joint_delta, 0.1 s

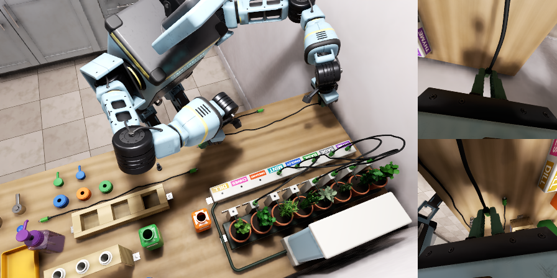R joints 141 26 -108 119 113 -92 22, 370 -141 958, -15 -31 -94, 90 -43 0, 13. L joints 137 43 -112 89 85 -87 -72, 595 333 957, 15 30 -94, -89 45 0, 13. Torso joints 388. Base. Camera 684 -471 1833, -31 36 -88, 73 68 2

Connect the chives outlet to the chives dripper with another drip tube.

R523567533534492522492487 L504496542451573482468487 B500500500
